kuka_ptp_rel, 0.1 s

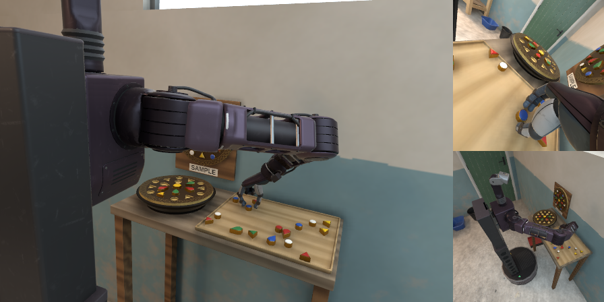R joints 83 56 -108 82 130 -53 -81, 483 -228 27, 0 0 -100, 7 100 0, 28, tips 13 19 104, 20 59 105, 6 60 105, -8 34 56, -18 33 50. Torso joints 674. Base. Camera -351 -411 422, 92 31 -25, 33 -94 7

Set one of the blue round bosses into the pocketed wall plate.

PTP_REL {A1 -0.29, A2 -0.11, A3 0.07, A4 -0.14, A5 -0.01, A6 0.15, A7 -0.14}
GRIP(28.1)
